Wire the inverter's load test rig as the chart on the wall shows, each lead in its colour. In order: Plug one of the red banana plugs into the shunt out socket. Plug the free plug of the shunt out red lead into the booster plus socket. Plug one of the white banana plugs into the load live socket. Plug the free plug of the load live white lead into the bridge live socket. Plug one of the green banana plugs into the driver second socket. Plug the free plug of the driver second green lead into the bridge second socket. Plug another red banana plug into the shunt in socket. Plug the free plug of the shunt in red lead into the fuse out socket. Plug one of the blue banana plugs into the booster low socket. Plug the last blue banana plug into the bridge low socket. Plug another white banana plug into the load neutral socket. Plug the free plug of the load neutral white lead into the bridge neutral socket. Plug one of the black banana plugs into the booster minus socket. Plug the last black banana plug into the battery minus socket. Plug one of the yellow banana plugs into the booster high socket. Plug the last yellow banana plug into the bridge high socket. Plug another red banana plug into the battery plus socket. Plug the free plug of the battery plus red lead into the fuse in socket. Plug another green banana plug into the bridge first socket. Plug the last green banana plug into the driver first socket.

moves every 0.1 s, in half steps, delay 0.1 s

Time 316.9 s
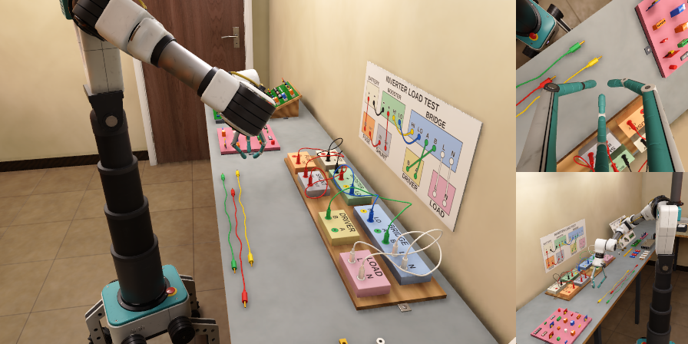C529 R492652565499596530582484555027t500480699i517510700m483510699e496569454

R452558492
R464546493
R474534497
R481524497
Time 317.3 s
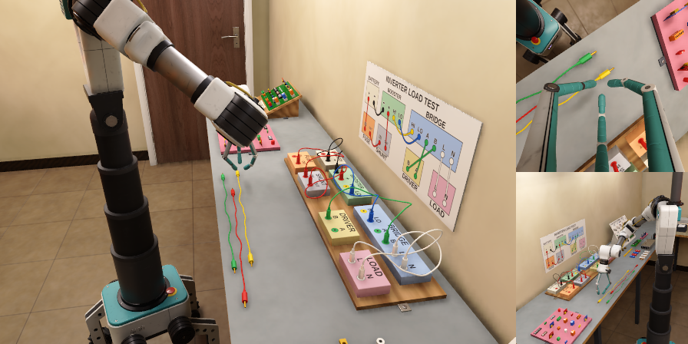C529 R485661564497595531581484557027t500480699i517510700m483510699e492574452

R487514500
hold
hold
hold
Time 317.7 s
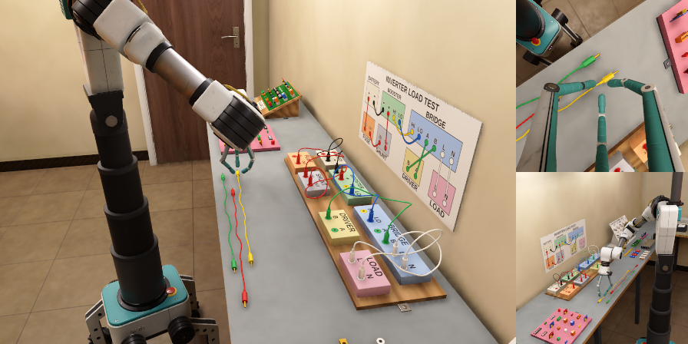C529 R483664563497595531581484557027t500480699i517510700m483510699e491576452

Rt500502500i498499500m502499500
Rt500504499i494496498m506497498
Rt500515495i480488492m520489492
Rt500502500i496498499m504498499
Rt500496502i506504503m495503503
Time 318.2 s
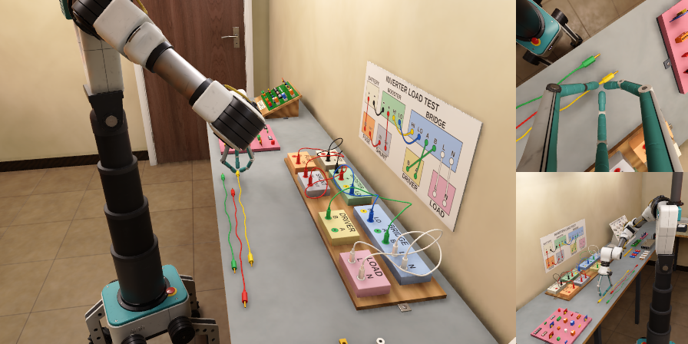C529 R483664563497595531581484557002t500490696i505502695m494503695e491576452

Ri510507504
hold
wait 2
R496504507
R496510517
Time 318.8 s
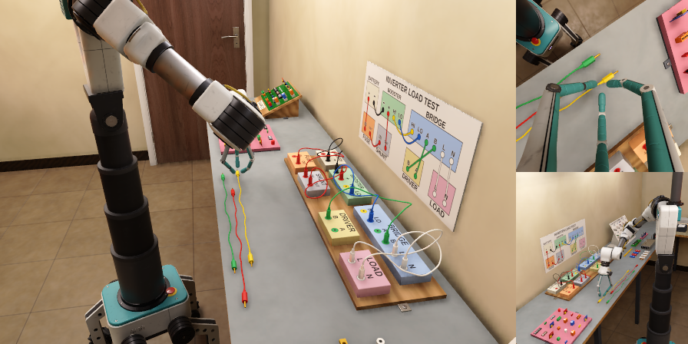C529 R483664563497595531581484557022t500482699i515509699m485508700e491576452

R494516526499498502500
R494522532
R494522529
R493522520
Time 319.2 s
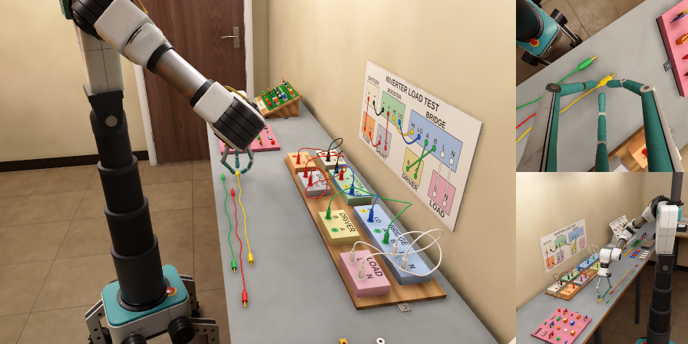C529 R483666566496595531581485557022t500482699i515509699m485508700e491578455

R495520512
R496518505
R497514503
R497512503
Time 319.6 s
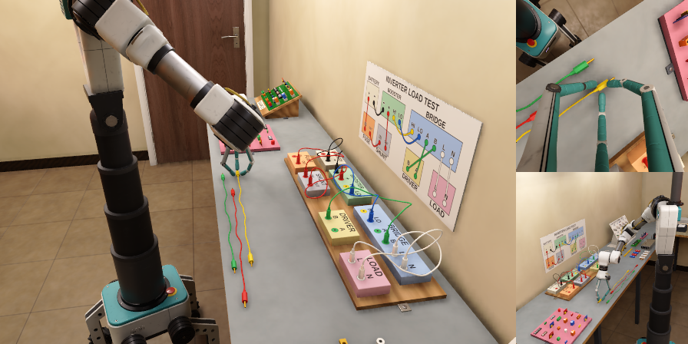C529 R482670569496595530581485557022t500482699i515509699m485508700e490580458

R496508507
R495508512
R495508512i502501502
hold
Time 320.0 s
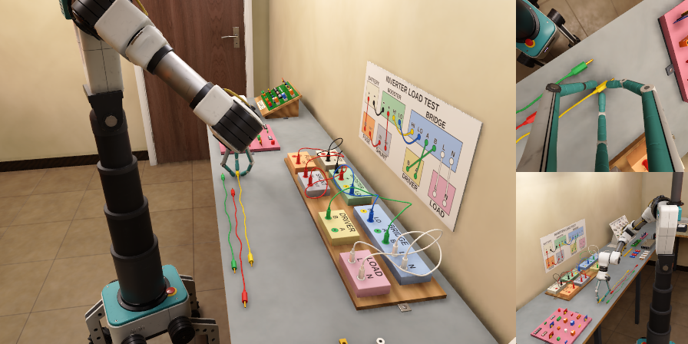C529 R482670570496595531580485557021t500482699i514508698m485508700e490581459

hold
Rm499501500
Ri502501502
Rm498501500
R499504502501500498500t500502500i502501501m501499500
R497508500513500500500t500504500m503498500
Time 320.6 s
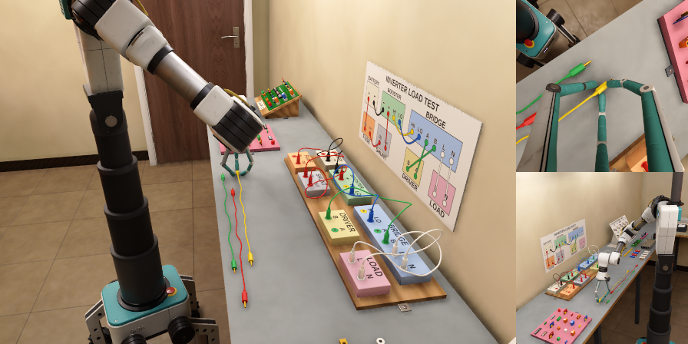C529 R482671571496595531580485557021t500483699i515508699m485509699e489581460

R497510500526500503500i501501500e484496448
R498512499535500505500t500504500m503498500
R498512499537500505500t500498501m499500501
Rt500505498i491494497m507495497
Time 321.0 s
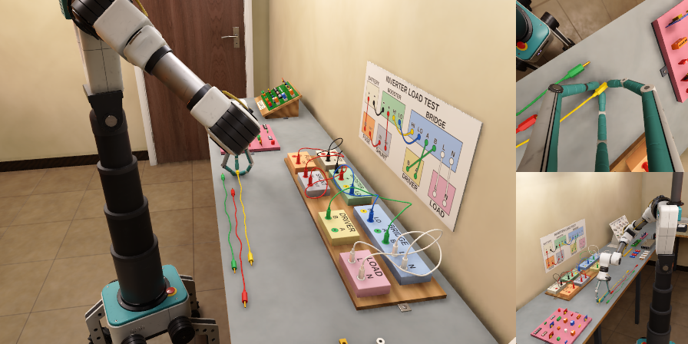C529 R482671571495591540581480556017t500488699i516509699m488507699e488581455

R499510502517500501500t500512496i481489493m516489493
R497508503t500518493i475485489m523484489
Ri479488491
R499500502t500516494
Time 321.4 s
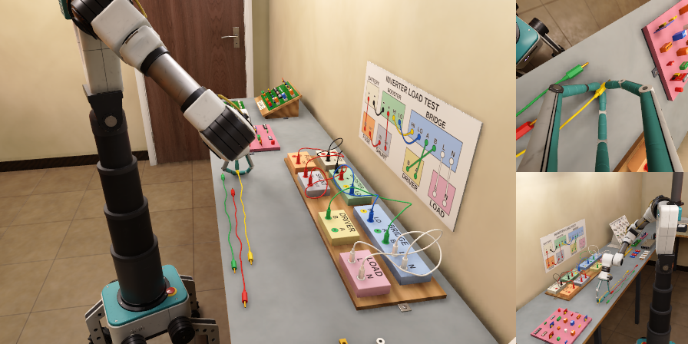C529 R482671572493586551581475553011t500490697i512507698m491507698e485581449

R497494500
R497484500m521484490
R497472500
R499460502t500510497i487493495m513489494
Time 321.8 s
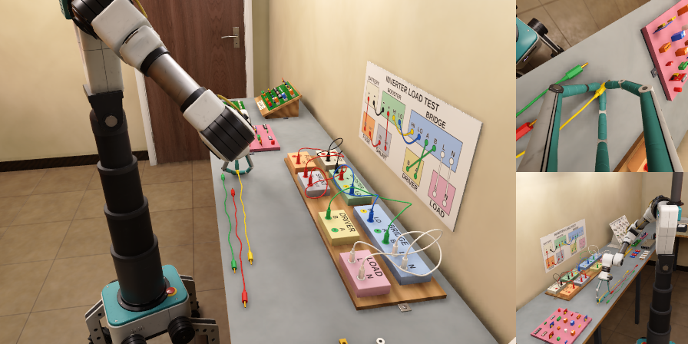C529 R482671572493586551581475553009t500490697i511506698m491506698e485581448

R499454502m513489494
R497462500t500510497
R497476500m513489494
hold
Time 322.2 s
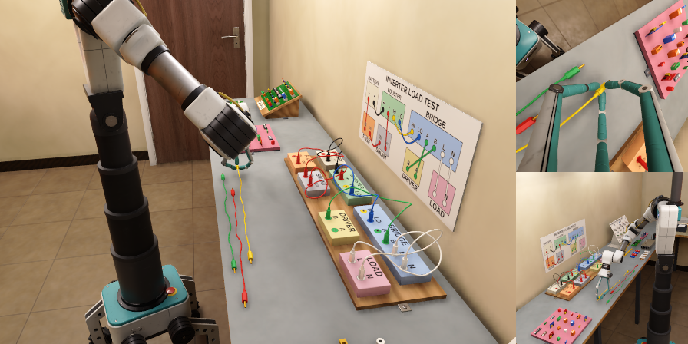C529 R482665572493586551581475553010t500489698i511506698m491506698e486579447

hold
hold
hold
R504474498498500499500t500508497i489495496m510490495
R511446496497498497500t500507498i491496497m509491496
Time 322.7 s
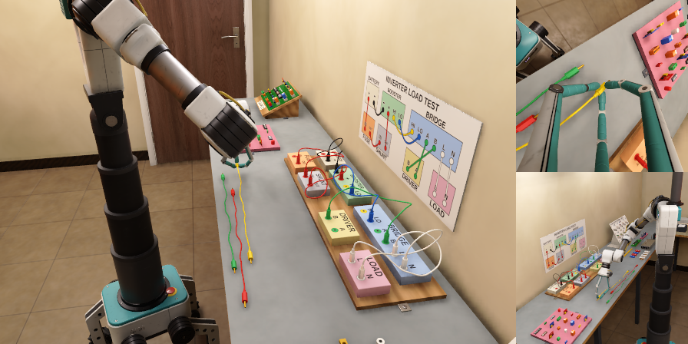C529 R482664572493586551581475553010t500489698i511506698m491506698e486579447

R519406493492492494500i493497497m507491496e538446492
R527378489486486488500t500506498i494497498m507492497e553428502
R543358486475476480500i495497498m507493497e567412519
R559352479466468472500m508493497e574402536
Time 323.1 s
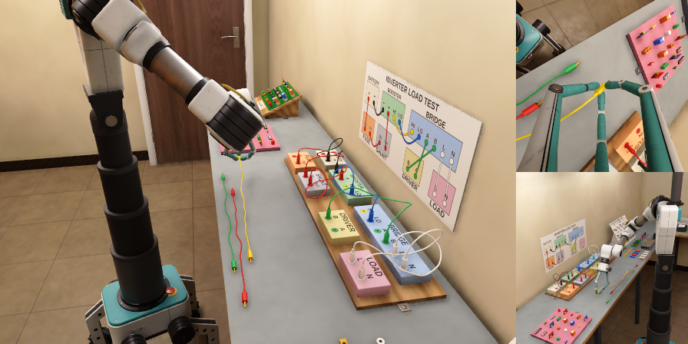C529 R484656571494587550580474555011t500489698i511507698m489505698e491573446

R581364469459462465500t500508498i494496498m509492496e572398542
R601384460455458463500i493495497m511491495e563398543
R620414449454458462500t499509497i492495497e550410534
R634436445454456462500e539420528
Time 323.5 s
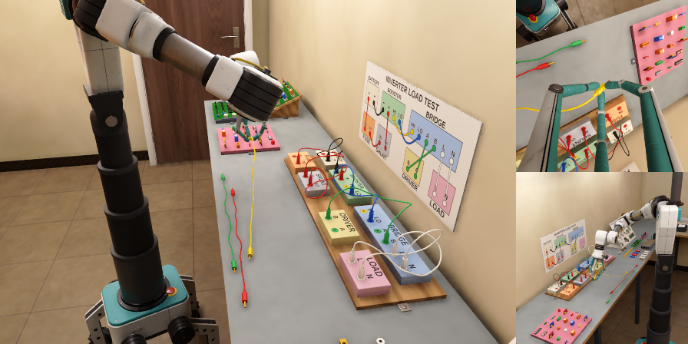C529 R494635567501594534565474571011t500488698i511507698m489505698e501558452

R641458440454458462500t499506498i498498499m507494497e530432520
R645470439455458460500
R646482437455458460500
R648490435455458460500t499505498
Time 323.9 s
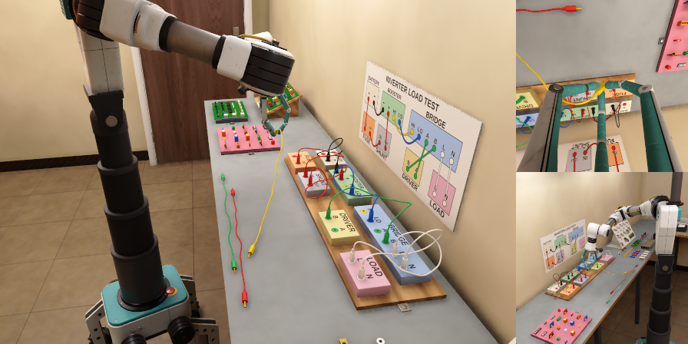C529 R519625555517598510539484591011t500489698i511507698m489505698e507547457

R648494435455458460500
R648500436455458460500
R646508434455456460500e505484504
R643520434455458460500
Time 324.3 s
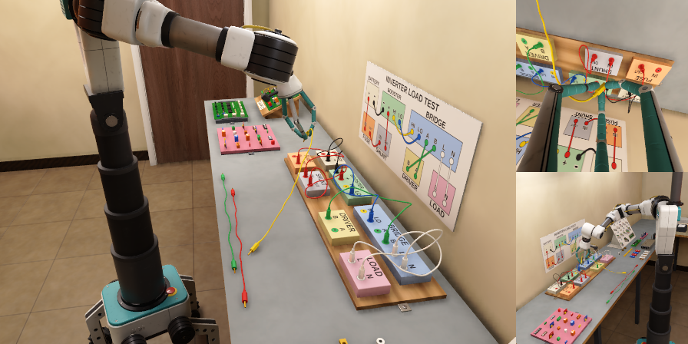C529 R544624544537593494515500599012t500488698i511507698m490505698e509543459

R628550440457458461500t499507498i496496498m509492496
R608582449460462464500t499509498i494495498m510491496
R574604465469468472500t499509497m510491495
R544612479477478478500t499509497e491554529
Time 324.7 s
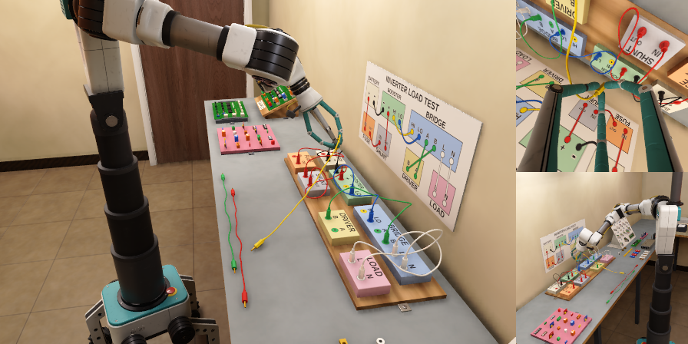C529 R567629534557581484496522597010t500488698i510505698m490505698e509543460

R522600490487486487500t499509497i496498499
R508586496t499509497
R504566498t499506498i501500500m506493497
R501552498t499506498
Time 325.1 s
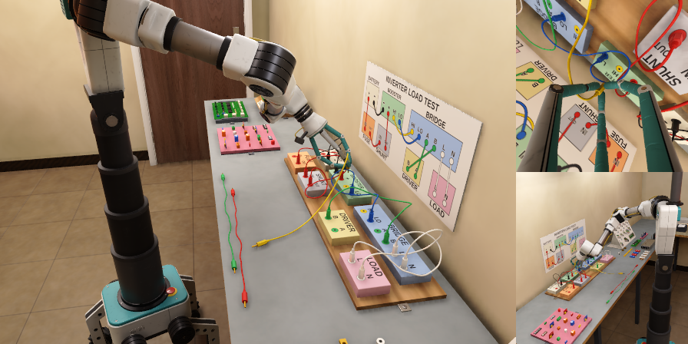C529 R573645531566573482489533594009t500489698i510505698m490505698e508551464

R500536497t499506498
R498524499t499506498i499499500
R497514500i494497498m508496498
hold
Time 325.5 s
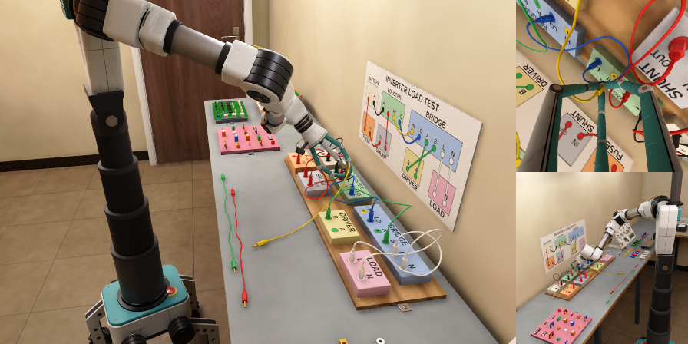C529 R574653530566573482488533594010t500489698i511506698m490505698e507555466

hold
hold
hold
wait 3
R498498499504504508500
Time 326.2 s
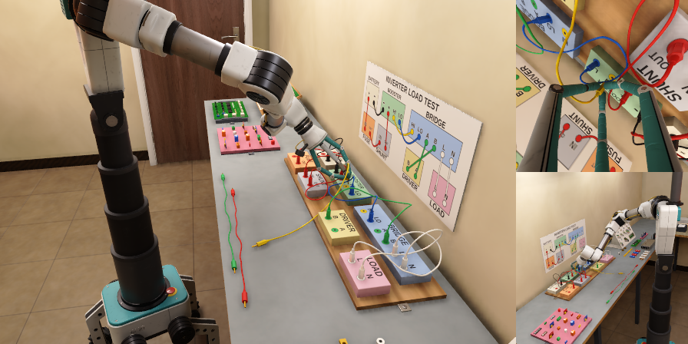C529 R574654530566573483488533594009t500489698i510505698m490506699e506555466

R498500499509506518500
R500502500512508523500
R500504500510506522500
R502506501508504515500
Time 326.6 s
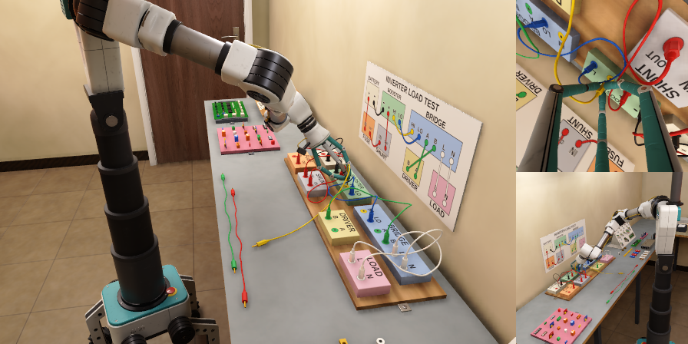C529 R574655530560578483489529595009t500489698i509505698m490506699e507554465

R502506501504502508500
R502506501
R497506500500502503500
R500504500503500513500
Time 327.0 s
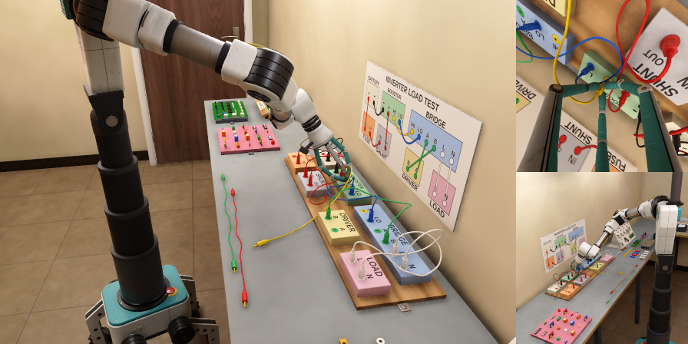C529 R574656530555582485488525596009t500489698i509505697m490506699e507554465

R501500498505500522500
R507496498508500530500
R505496497509500536500e510470501
R507496498510500537500
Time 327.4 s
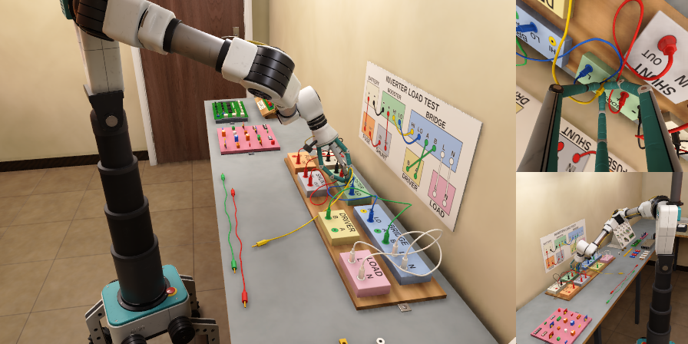C529 R574657530545588487486521597009t500489698i509505697m490506699e507552465

R506496499509500536500
R504496501508500528500
hold
R499496502
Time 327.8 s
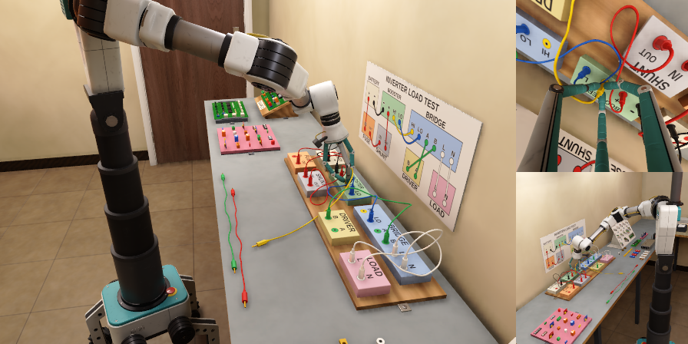C529 R574657530529595492483514598008t500490698i509505697m490506699e509548466

Rt500506498i494497498m509494496
Rt500507498i492496497m511494495
Rt500505499i495497499m508495497
Rt500507498i493496497m510494496
